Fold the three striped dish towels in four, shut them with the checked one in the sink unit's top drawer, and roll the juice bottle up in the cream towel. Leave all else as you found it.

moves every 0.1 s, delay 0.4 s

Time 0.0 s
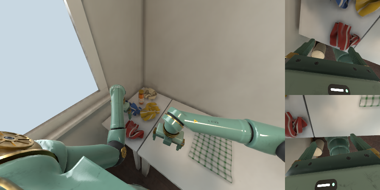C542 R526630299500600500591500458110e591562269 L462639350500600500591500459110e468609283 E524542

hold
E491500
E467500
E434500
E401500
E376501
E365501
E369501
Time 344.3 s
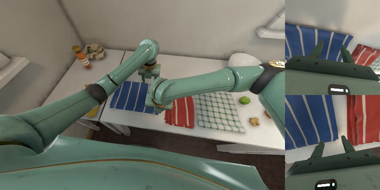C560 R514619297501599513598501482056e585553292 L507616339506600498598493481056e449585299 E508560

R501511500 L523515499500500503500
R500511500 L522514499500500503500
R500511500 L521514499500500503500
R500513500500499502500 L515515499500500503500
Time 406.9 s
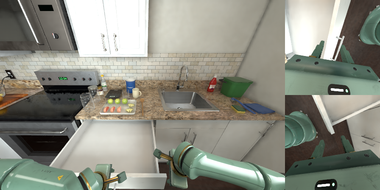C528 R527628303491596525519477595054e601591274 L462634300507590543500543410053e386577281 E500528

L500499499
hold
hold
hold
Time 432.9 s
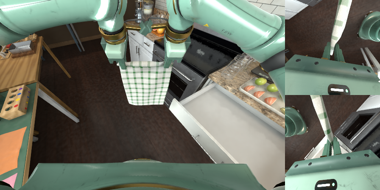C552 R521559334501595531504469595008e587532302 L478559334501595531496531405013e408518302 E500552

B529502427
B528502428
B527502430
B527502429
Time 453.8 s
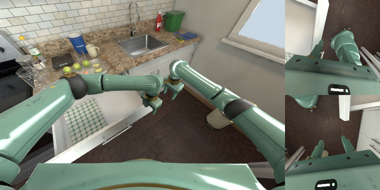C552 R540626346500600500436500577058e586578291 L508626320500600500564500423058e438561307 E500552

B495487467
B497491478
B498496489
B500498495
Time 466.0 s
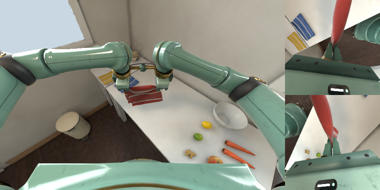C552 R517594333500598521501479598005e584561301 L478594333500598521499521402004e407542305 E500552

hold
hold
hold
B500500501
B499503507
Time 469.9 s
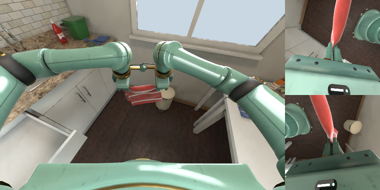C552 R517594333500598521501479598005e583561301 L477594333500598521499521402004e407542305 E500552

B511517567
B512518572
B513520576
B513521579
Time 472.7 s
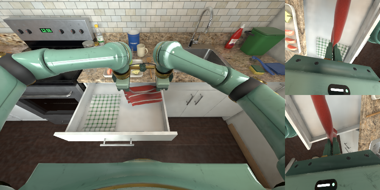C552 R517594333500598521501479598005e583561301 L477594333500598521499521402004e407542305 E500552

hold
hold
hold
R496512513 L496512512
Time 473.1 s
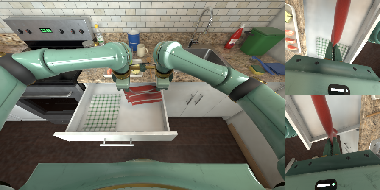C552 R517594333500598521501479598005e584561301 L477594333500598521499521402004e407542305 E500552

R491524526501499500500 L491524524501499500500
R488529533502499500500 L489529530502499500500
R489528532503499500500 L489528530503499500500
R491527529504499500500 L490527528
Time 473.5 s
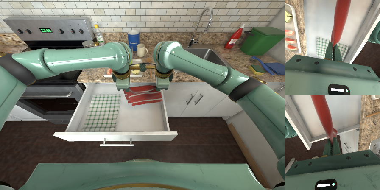C552 R517595333500598521501479598005e584561301 L477595334500598521499521402004e407542305 E500552

R492525526 L492526525503499500500
R494523523503499500500 L494523521
R496522518 L496521517
R498519514 L498519513502500500500
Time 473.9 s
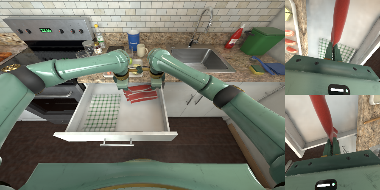C552 R513606345500598521500479598005e575570300 L474606344500598522500522402004e407551303 E500552

R500517511 L500518510
R500517509502500500500 L501517508
R500516506 L500516506
R500516503 L500515502501500500500
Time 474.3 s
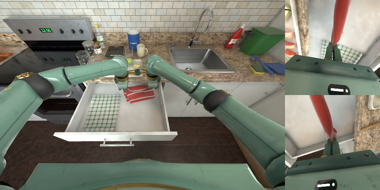C552 R510616355500597524499476597005e567575299 L471616354499597524501524403004e410558303 E500552

R500515500 L500515498
R500514497 L500515495
R501514495 L500514494
R501514494 L500514493
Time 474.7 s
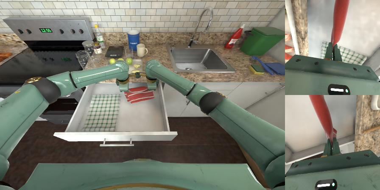C552 R510625359500597525499475597005e565577298 L471625358499597525501525403004e412562302 E500552

R501514494 L500514492
R500514494 L500514492
R500514494 L500514492
R500514494 L500514492
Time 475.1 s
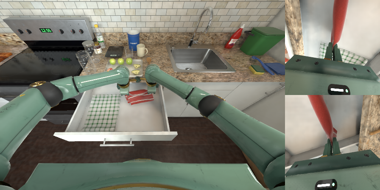C552 R510631358500597526499474597005e564580296 L471631356499597525501525403004e413566301 E500552

R501514494 L500514492
R501514493 L500513492
R501513492 L500513492
R500512491 L500513491
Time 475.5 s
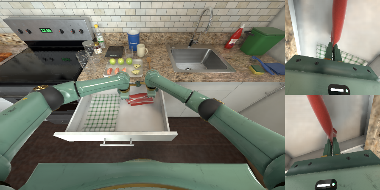C552 R510638356500597526499474597005e565583294 L471638353499597526501526403004e412569300 E500552

R500512490 L500512491
R500511489 L500511491
R500511488 L500511490
R501511488 L500511490
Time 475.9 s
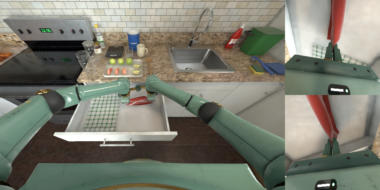C552 R510644353500597526499474597005e565586292 L471644349499597525501525403004e412572298 E500552

R501510489 L500510490
R500511488 L500511489
R500512488 L500511488
R501512488 L500512488
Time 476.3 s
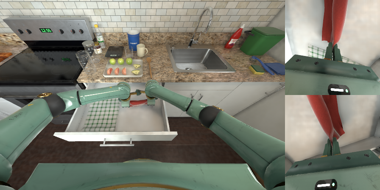C552 R510648349500597526499474597005e566589289 L471648346499597525501525403004e412575296 E500552

R500512488 L500512488
R500512488 L500512488
R500512487 L500512488
R501512487 L500512487
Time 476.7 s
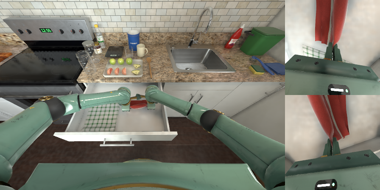C552 R510653344500597526499474597005e568591287 L471653342499597526501526403004e411578294 E500552

R501511489 L500511488
R501506493 L500507492
R500501498
hold
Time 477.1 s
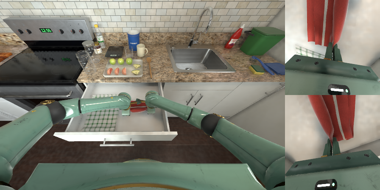C552 R510659338500597526499474597005e569594283 L471659336499597526501526403004e411581292 E500552

R500500500
hold
R500500499500500500511 L500500499500500499512
R500499496497500500500 L500499497497500499500
R500499493495500500520 L500499493494500500516
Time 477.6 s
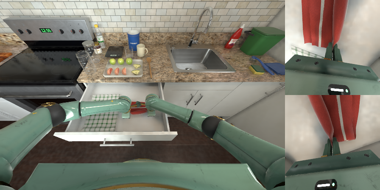C552 R510662336500597526499474597005e570596282 L471662333499597526501526403004e410583291 E500552

R500498492494500500500 L501498492493501500500
R500498491493500500516 L501498492493501500516
R500496492492500500500 L500496492493500500500
R500494492493500500500 L500494492493500500500
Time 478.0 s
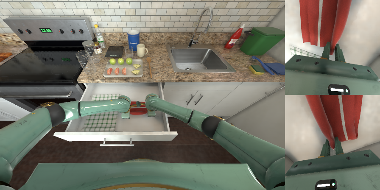C552 R510662335500597524499476597016e570596282 L471662333500597524501524403016e410583291 E500552

R500489492495500500500 L500490492495500500500
R500485492497500500504 L500485492497500500504
R500481493497500500500 L500480493498500500500
R500478494 L500477494498499500500
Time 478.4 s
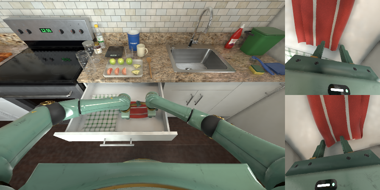C552 R510661331500599513499487599048e569595282 L471661329500599513501513401048e410582292 E500552

R500475494 L500475494
R500473495499500500500 L500473495499500500500
R500471496 L500472495
R499473496 L500474496
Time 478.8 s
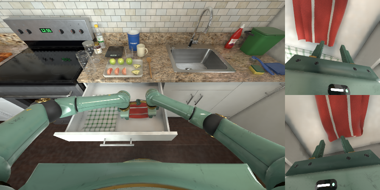C552 R510654328500600508499492600052e570594283 L471654326500600508501508400052e408579293 E500552

R500483498 L500483498
hold
hold
L500500499
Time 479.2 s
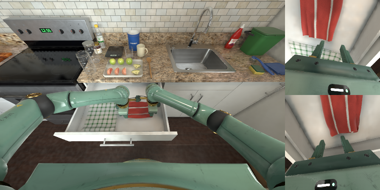C552 R510642326499600507499493600052e573591286 L471642324500600508501508400052e405573295 E500552

R500498500500500500503 L500498499
R503488502499498500500 L502489499499498500500
R507479505498495499504 L504479499498495500504
R510477508498494499500 L508476498497494500500
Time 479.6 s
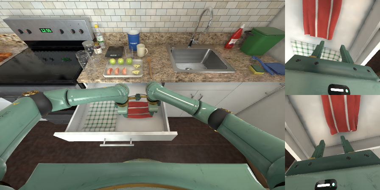C552 R511639326500600507499493600052e574589287 L471639324500600507501507400052e404571295 E500552

R511479510498493500500 L512479498497493500500
R515484512498490500500 L518485498498489500500
R519489515498485500500 L525490499499485500500
R522494517498483500500e507497500 L531494500499483500500
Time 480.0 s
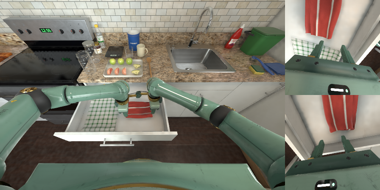C552 R512635327500600506496494600056e575587289 L472635323500600506504506400056e404568297 E500552

R523497518499483499500 L534496499499483500500
R524497518499483499500 L535497499500483500500
R524497518499483500500 L535497499500483499500
R524497518499482500500 L536497499499483499500
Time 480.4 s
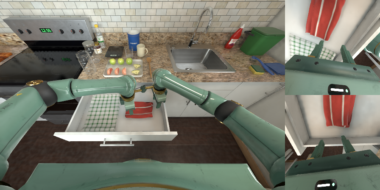C552 R520627333499600503476497597056e579582291 L481628323500600503524503403056e411564301 E500552

R524497518500482500500 L535497499499483499500
R524497519500483500500 L535497499500482499500
R523497518500484500500 L533497499500484500500
R514498511500490500500 L521498499500490500500
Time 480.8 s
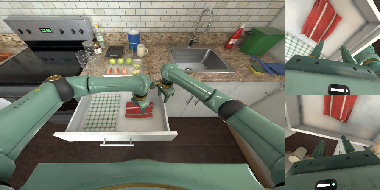C552 R529627340500600501455499589056e582581291 L494627322499600502545502411056e425563305 E500552

hold
hold
R499499499500500499500
hold
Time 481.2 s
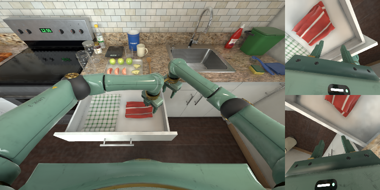C552 R540626349499600500432500574056e584579292 L510626322499600500568500426056e439561307 E500552

hold
hold
B500498496
B499495487
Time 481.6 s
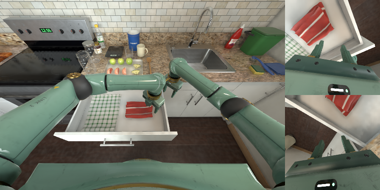C552 R540625349500600500431500573056e584578292 L511626322500600500569500427056e441561307 E500552

B497490477
L502499499 B496486468
L502499499500500500500 B496483459
B495479451
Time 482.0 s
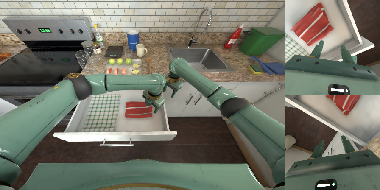C552 R540625349500600500432500573056e584578292 L511626322500600500569500427056e441561306 E500552

B493476443
B492473436
R501499498 B492471431
B491469426
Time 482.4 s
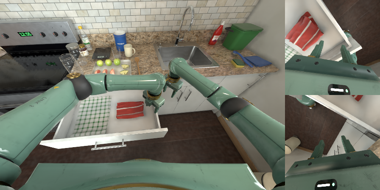C552 R540625349500600500432500573056e582578294 L511626322500600500568500427056e438561306 E500552

B490467422
B490466419
B489465417
B489466417
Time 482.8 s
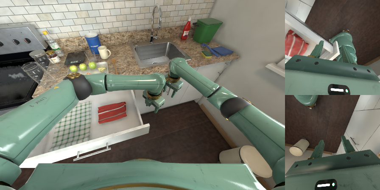C552 R540625349500600500432500573056e580578295 L511626322500600500568500427056e437561305 E500552

B490466418
B490467421
B490468424
B491469428
